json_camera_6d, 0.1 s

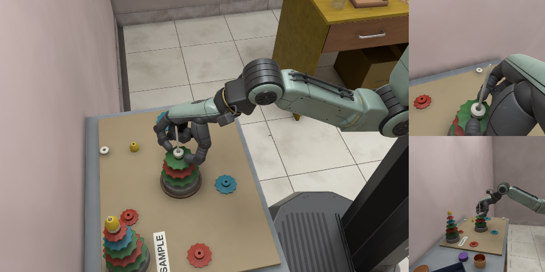R -60 44 804, -26 84 47, -83 -45 35, 21, tips 22 28 130, 23 82 131, 8 53 80, -14 50 71. Camera 782, 0 -62 -79
{"arm": {"position": [-0.060, 0.044, 0.804], "rotation": [-0.503, 0.304, -0.809, -0.826, -0.445, 0.346], "gripper": 0.021, "thumb": [0.022, 0.028, 0.130], "index": [0.023, 0.082, 0.131], "middle": [0.008, 0.053, 0.080], "ring": [-0.014, 0.050, 0.071]}}

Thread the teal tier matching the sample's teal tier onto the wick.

{"arm": {"position": [-0.061, 0.043, 0.804], "rotation": [-0.503, 0.304, -0.810, -0.826, -0.445, 0.346], "gripper": 0.021, "thumb": [0.022, 0.029, 0.129], "index": [0.022, 0.084, 0.130], "middle": [0.008, 0.053, 0.087], "ring": [-0.014, 0.049, 0.078]}}
